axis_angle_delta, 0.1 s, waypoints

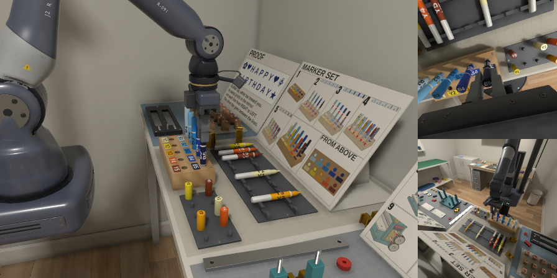R 447 37 133, 0 -1 -100, -1 -100 1, 16. Base. Camera 247 -653 441, 27 87 -41, 96 -29 2

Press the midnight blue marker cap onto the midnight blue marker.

position: 0.0 0.0 -0.1; rotation: 0.68 0.70 0.23 0.4; gripper: 2.6
base: 0.0 0.1 0.0
